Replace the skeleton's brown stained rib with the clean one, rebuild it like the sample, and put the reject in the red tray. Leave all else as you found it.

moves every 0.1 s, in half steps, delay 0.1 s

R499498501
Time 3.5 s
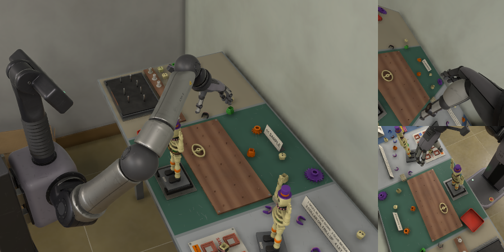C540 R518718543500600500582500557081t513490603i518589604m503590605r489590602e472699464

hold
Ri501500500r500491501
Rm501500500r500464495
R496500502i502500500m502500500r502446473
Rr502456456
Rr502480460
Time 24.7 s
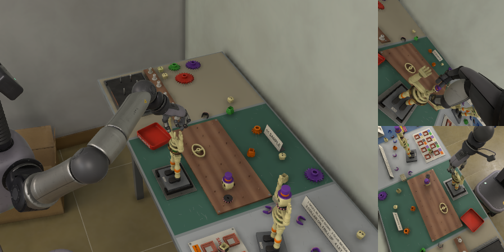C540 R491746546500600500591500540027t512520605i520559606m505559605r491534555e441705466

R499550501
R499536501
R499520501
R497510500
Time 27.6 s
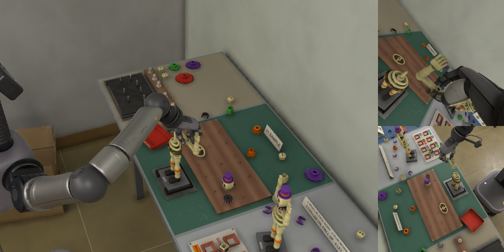C540 R502745528500600500591500541010t513528604i520549605m505551605r491536547e442711456

R536610441e510562453
R526620456e511560461
R519628466t501513496i499494498e511558470
R513630477e512552478
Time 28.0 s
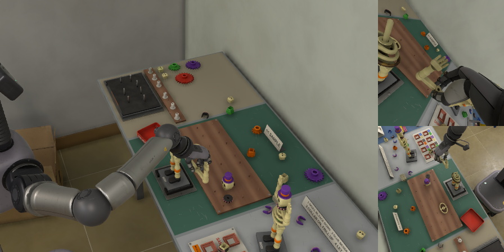C540 R508764518500600500591500541010t513527604i519549605m505551604r491536547e444722447

R509630484e512546487
R504626490e514538496
R501620496e516532503
R499604499
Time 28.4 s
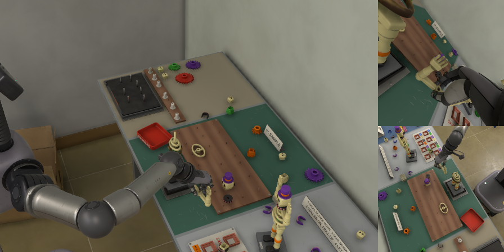C540 R510787515500600500591500541010t512528604i520549605m505551605r491536547e446730444

R497584500
R497556500
R499530501
hold
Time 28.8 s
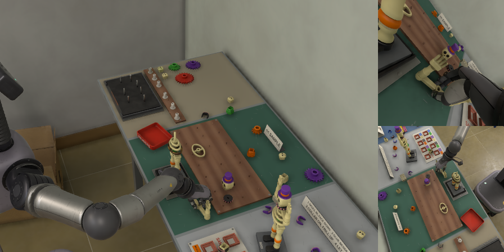C540 R510801515500600500591500541010t512528604i520549605m505551605r491536547e448733446

R499502501
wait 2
Rt501509497i499495498m500495498
Rt500503499i500498499m500498499
Rt500499500i500501500m500501500
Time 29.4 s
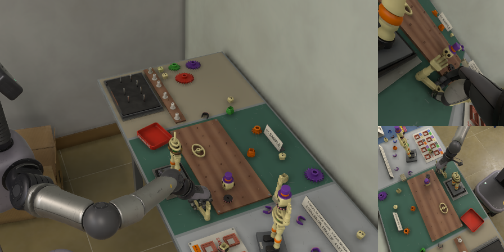C540 R510801515500600500591500541010t512528604i520549605m505551605r491536547e449733446

Rt500498500i500502500m500502500
Rt500496500i500503500m500503500
Rt500495500i500504500m500504500
Rt500495500i500504500
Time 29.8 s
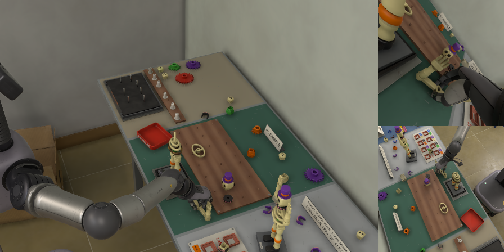C540 R510801515500600500591500541014t512526604i520551605m505554605r491536547e449733446

Rt500495501i500504501
R500496500t500495501i500504501m500502500
R500476500
R499450501t501493500i500508500m500503500r500499502
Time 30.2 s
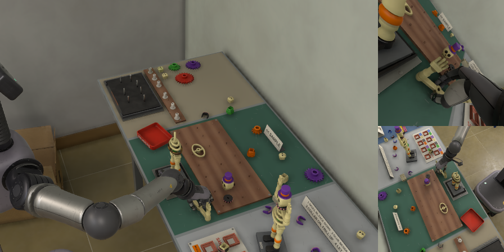C540 R510801515500600500591500541021t512522604i520554605m505557605r491536547e449733446

R497412503i500508500m500505500r500499504
R496384504i500506500m500505500r500499504
R493368507r500499505e484472494
R491364513r500499504
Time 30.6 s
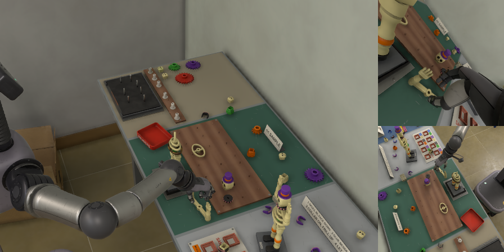C540 R510789515500600500591500540033t513516604i520562605m505561605r491535550e447730445

R485362519r500499504
R482364527
R474368538
R466376550e491442540
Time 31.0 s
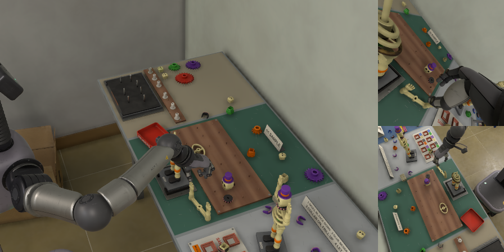C540 R509765518500600500591500540035t513515604i520563605m505563605r491534555e444723446

R457388566
R446404581
R439428595
R435454603
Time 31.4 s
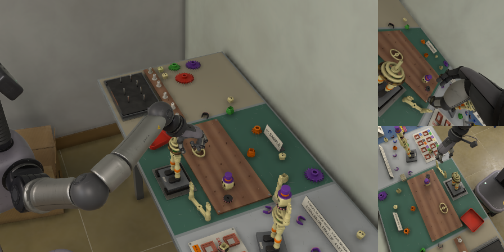C540 R502746528500600500591500541035t513515604i520563605m505563605r491534555e442712454

R440492591e496466558
R453526571
R472556540
R488570519
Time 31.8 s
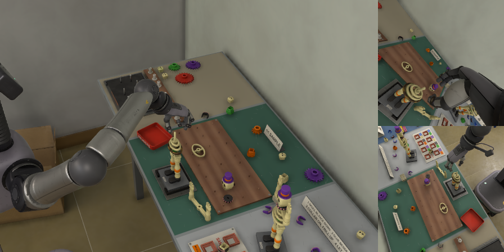C540 R492742544500600500591500540035t513515604i520563605m505563605r491534555e441705465

R495572506
R497566503
R497546500
R499526501
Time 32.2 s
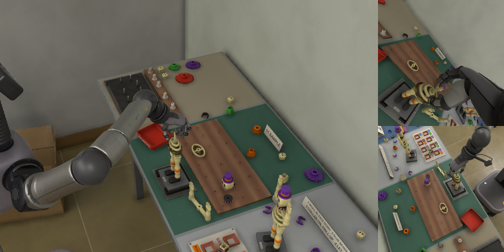C540 R491754546500600500591500540035t513515604i520563605m505563605r491534555e443706465

hold
R499504501
hold
hold
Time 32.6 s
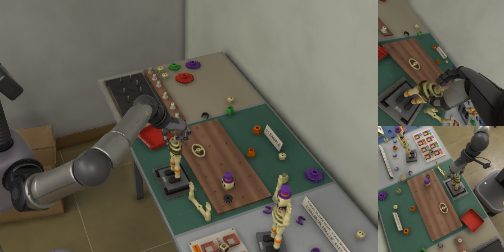C540 R491758546500600500591500541035t513515604i520563605m505563605r491534555e443707465

hold
Rt500504501i500495500m500497501
Rt500510501m500490501
Ri500495500m500496500
Rt500506500i500494500m500494500
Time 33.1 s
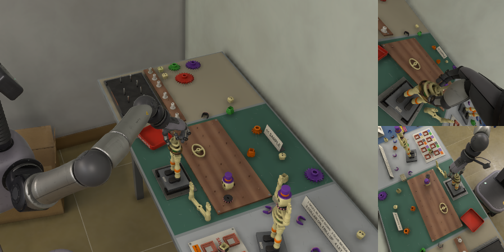C540 R491758546500600500591500541028t513519605i520560605m505560606r491534555e443707465

Rt500502499i500499500m500498499
Rt500507498i500498499m500495499
Rt501513496i499496498m500494497r500500498
Rt501516495i499494498m500493497
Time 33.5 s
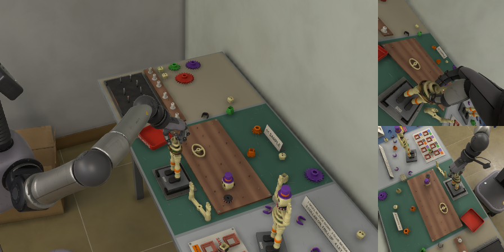C540 R490758546500600500591500541023t513521605i520557605m505556606r491534555e443707465

R499496501r500500497
R499476501m500493498e500500497
R499452501r500500498e496496499
R499428501r500500498e490488502
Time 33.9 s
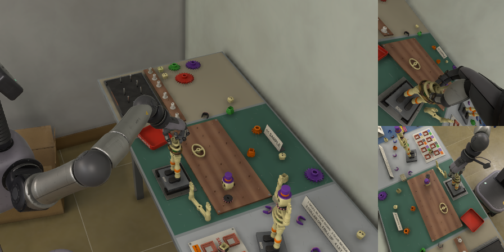C540 R490757546500600500591500541021t513523604i520556605m505556605r491534552e443707465

R500414497r500500498e487484502
R503418476e485490487
R507436447m499492497r500501498e487504464
R511474419e496534432
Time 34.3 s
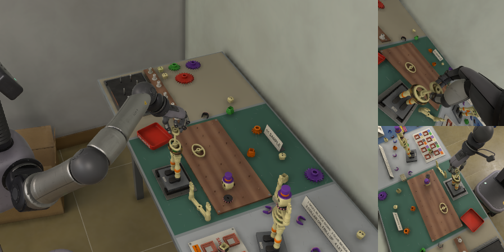C540 R491744545500600500591500541021t513523604i520556605m506556606r491534550e441705465

R513512399e512568412
R514550397t500514496r500501498e519594407
R513578407e519610413
R510598426e510604429
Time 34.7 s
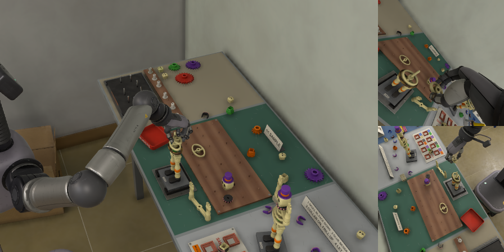C540 R493743529500600500591500541020t513523604i520556605m505556605r491535548e442715451

R508610443e502596440
R505620459
R503624470
R502628477
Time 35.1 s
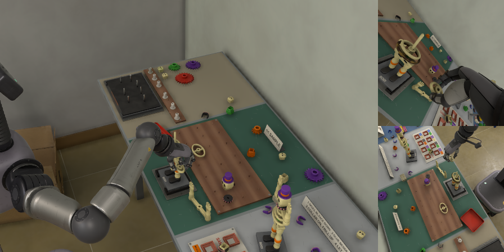C540 R495762518500600500591500541020t513523604i520556605m505556605r491536547e443732440

R501628484
R498622490
R498614496
R499600499
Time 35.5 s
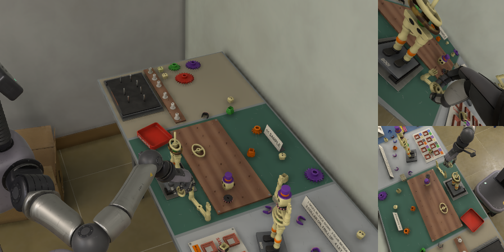C540 R496784514500600500591500541020t513523604i520556605m505556605r491536547e442742436

R497584500
R497556500
R499530501
R499510501
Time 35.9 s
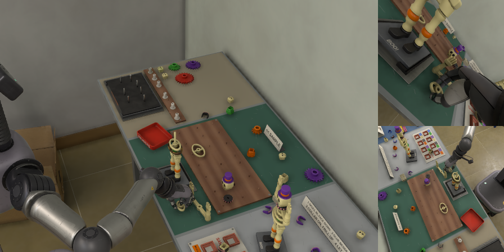C540 R495800514500600500591500540020t513523604i520556605m505556605r491536547e443745436

R499504501
hold
Rt499514497r500501500
hold
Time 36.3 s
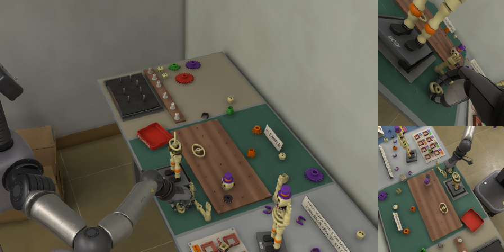C540 R496801514500600500591500541020t513523604i520556605m505556605r491536547e443744436

hold
hold
Rt500510497i500496499m500493497
Rt500503499i500499500m500498499
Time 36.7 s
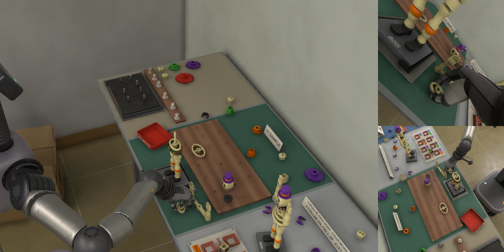C540 R495801514500600500591500541020t513523605i520556605m505556605r491537547e443744436

Rt500499500i500501500m500501500
Rt500498500i500502500m500502500
Rt500496500i500503500m500503500
Rt500495500i500504500m500504500
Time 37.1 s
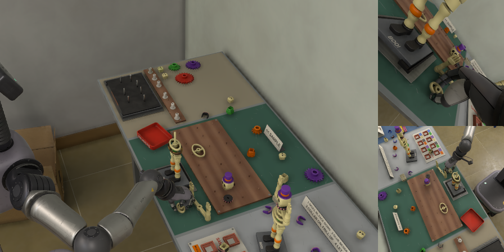C540 R496801514500600500591500541023t513522605i520558605m505558605r491537547e443744436

Ri500503500m500504500
Rt500495500i500499500
R500496500i500498500m500503500
R500476500
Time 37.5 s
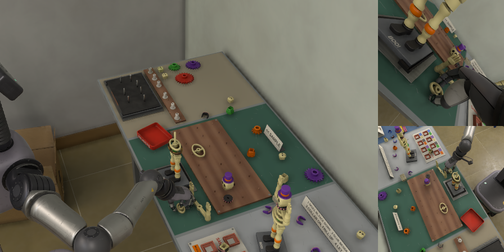C540 R495801514500600500591500541029t513519604i520561605m505561605r491537547e443744436

R499448501t500494500i500504500m500505500r500499502
R499414504t500494500i500508500m500506500r500499504
R497388506m500504500r500499504
R498374509r500499505
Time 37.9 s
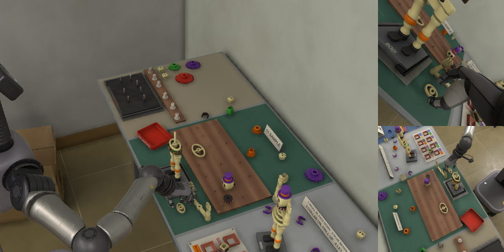C540 R496794514500600500591500540039t513513604i520563605m505566605r491536549e443744436

R498368511r500499504
R497366519r500499504
R494368527m501500500
R491372537
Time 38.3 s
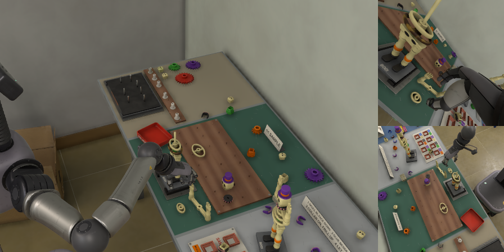C540 R496772516500600500591500540044t513511604i520567605m505568605r491534554e443736437

R490376547
R488386564
R486400582
R483424603e508426590
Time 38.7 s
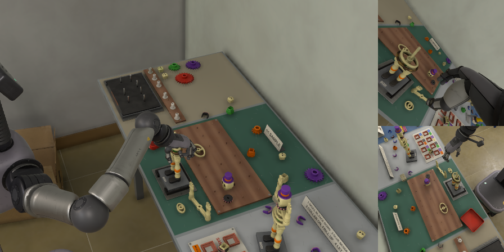C540 R494750523500600500591500540044t513511604i520567605m506567605r491534555e443722446

R481450612e509438594
R483490600e512462580
R486522576
R491548543
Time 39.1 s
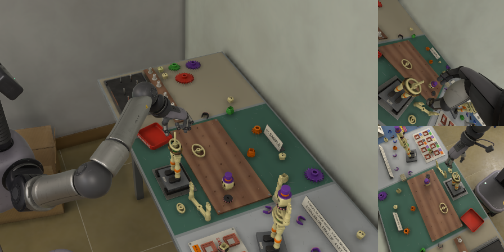C540 R491741541500600500591500540044t513511604i520567605m506567605r491534555e444710461

R495560520
R497564506
R499564501
R497558500
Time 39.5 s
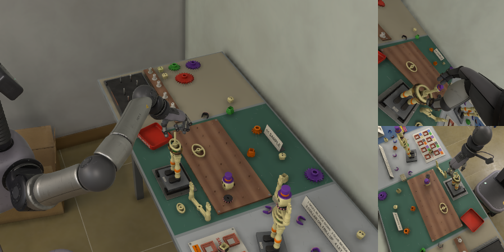C540 R491750546500600500591500541044t513511604i520567605m506567605r491534555e446711464

R497550500
R497536500
R499522501
R499510501e507510498
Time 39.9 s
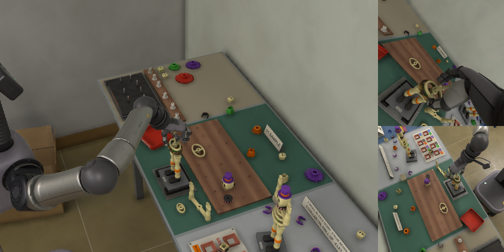C540 R491759546500600500591500541044t513511604i520567605m506567605r491534555e447713464

hold
hold
hold
hold
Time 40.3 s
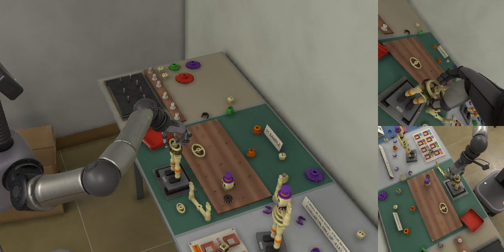C540 R491761546500600500591500541044t513511604i520567605m506567605r491534555e448714463

Rt500509500i500492500m500492500
Rt500503500i500499500m500499500
Rt500508499i500497500m500497499r500500499
Rt500504500i500496500m500495500r500499500
Rm500495500
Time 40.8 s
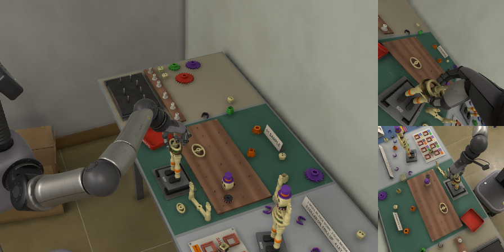C540 R491761546500600500591500541035t513516604i520564605m506564605r491534555e448714463

Rt500498500i500496500m500496500r500500501
Rt500502500i500499500m500499500
Rt500509498i500498499m499497499r500501499
Rt501515497i499496499m499496498r500500497
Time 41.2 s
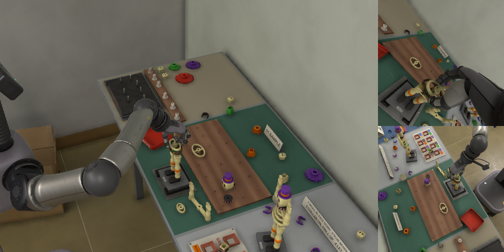C540 R491761546500600500591500541032t513515604i520560605m506560605r491534556e448714463

Rt501515497i499495499m500494498
R499492501i499494499r500500498
R499476501t501514497m500493498r500500498
R499456501i500493499r500500498
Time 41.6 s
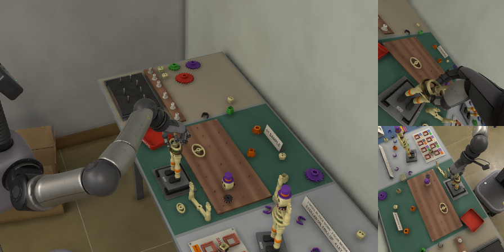C540 R490760546500600500591500541030t513518604i520560605m506560605r491534553e448714463

R499438501r500500498
R499428501
R499422501i499494499r500500498
R494426513
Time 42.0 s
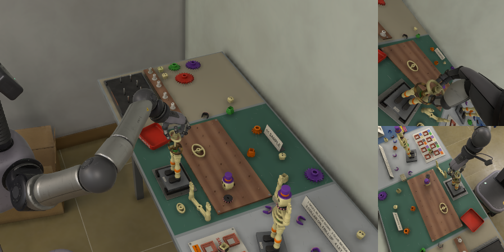C540 R491750546500600500591500540029t513518604i520560605m505560605r491534551e446711464

R483434533
R471462560r500501498e495476554
R459498584e500480569
R457538593e505488572
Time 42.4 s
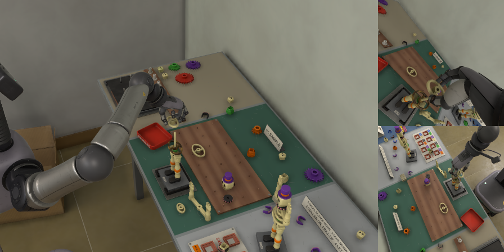C540 R488740552500600500591500541029t513518604i520560605m505560605r491534548e444706469

R460570587e508496569
R466592571r500501499e512506559
R473608554e515516549
R480616541e518520543
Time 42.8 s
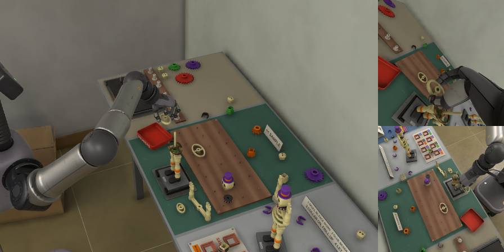C540 R481753567500600500591500540029t513518604i520560605m505560605r491535547e445705481

R485622529e519526539
R487622523e520528537
R489624515e522534536
R493622510e522536536
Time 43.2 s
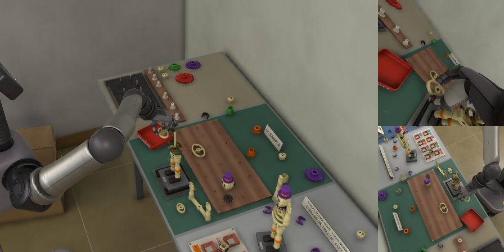C540 R479774572500600500591500540029t513518604i520560605m505560605r491536547e448709488

R495616506e520538534
R497604503e519538533
R497590500e516536527
R497568500e513528522
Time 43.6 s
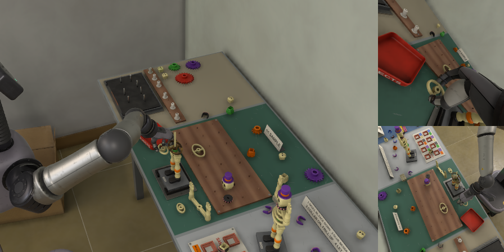C540 R478794573500600500591500541029t513518604i520560605m505560605r491536547e452716494

R497542500e508518512
R497520500
hold
hold
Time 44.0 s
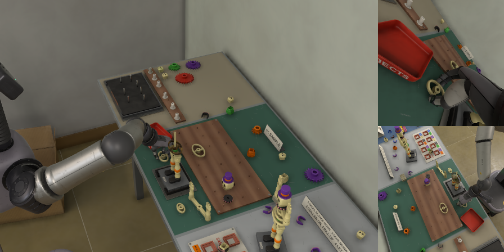C540 R478801573500600500591500541029t513518604i520560605m505560605r491536547e453720497

hold
Rt500507499i500497499m500497499
Rt500499500i500499500m500499500
Rt500498500i500502500m500501500
Rt500497500i500503500m500503500
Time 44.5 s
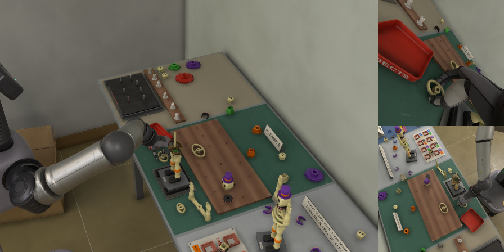C540 R478801573500600500591500541031t513517604i520560605m505561605r491536547e454720497

Rt500497500i500505500m500504500
hold
Rt500497500i500504500
Rt500497500i500503500m500502500
Ri500503500
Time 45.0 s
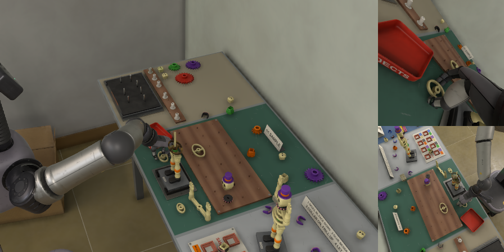C540 R478801573500600500591500541038t513513604i520564605m505564605r491536547e454720497

hold
R500488500
R499464501t501499500m500501500
R499432501t500495500i500506500m500506500r500499504
R499400499r500498505
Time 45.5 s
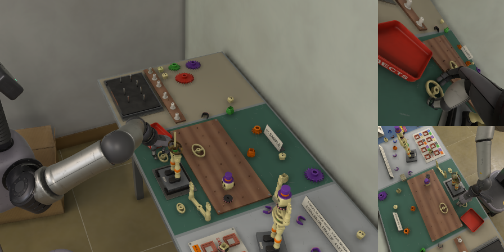C540 R478799573500600500591500541042t513512604i520566605m505565605r491536547e453719497

R500382497i500504500r500498506e481460464
R501372493r500499505e480462463
R502370489e480466463
R505370486r500500502e477468463
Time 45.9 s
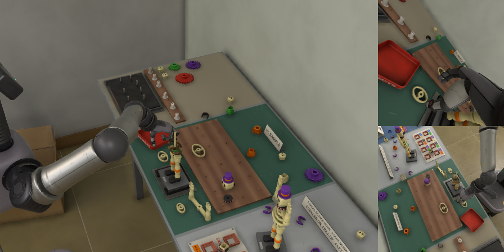C540 R479781572500600500591500540051t512507604i520572605m505571605r491534553e450712491

R509372478e480472463
R511374470e481476461
R517380457e483480456
R525390442e486486450
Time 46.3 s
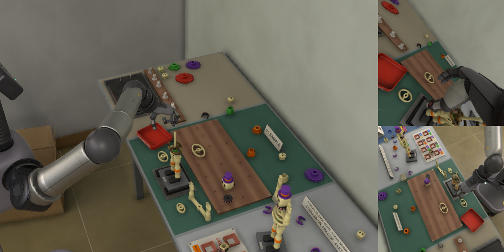C540 R480759569500600500591500541052t512507604i520572605m505571605r491534555e446707484

R533408425e490496440
R539432409e495508428
R540466410
R533504425
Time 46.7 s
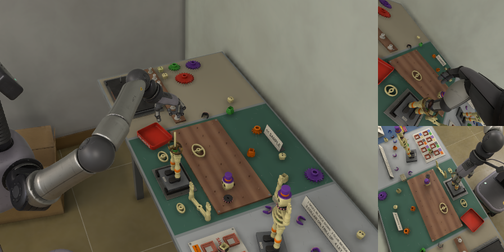C540 R486742557500600500591500541052t512507604i520572605m505571605r491534555e444705474

R521538452
R510560477
R501572493
R499576499e515524489
